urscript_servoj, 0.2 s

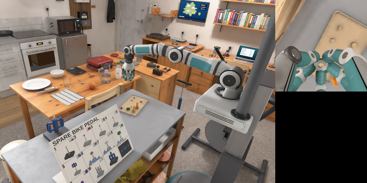R joints -2 76 28 0 76 -164, 816 26 1057, 0 0 -100, -97 24 0, 19, tips 0 -17 146, 16 -5 146, 10 14 146, -11 14 146, -16 -6 147. Torso joints 852. Base. Camera -114 1122 1721, 53 -70 -47, -78 -63 7
servoj([-0.0338, 1.3191, 0.4909, -0.0035, 1.3286, -2.8633])
rq_move(225)
set_thumb([0.000, -0.017, 0.146])
set_index([0.016, -0.005, 0.146])
set_middle([0.010, 0.014, 0.146])
set_ring([-0.011, 0.014, 0.146])
set_little([-0.016, -0.006, 0.147])
set_torso([0.852])
set_base([0.000, 0.000, 0.0000])

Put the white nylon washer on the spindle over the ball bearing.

rq_move(249)
set_thumb([0.000, -0.013, 0.144])
set_index([0.008, -0.003, 0.143])
set_middle([0.005, 0.009, 0.143])
set_ring([-0.006, 0.008, 0.143])
set_little([-0.008, -0.003, 0.143])
set_base([0.000, 0.001, 0.0001])
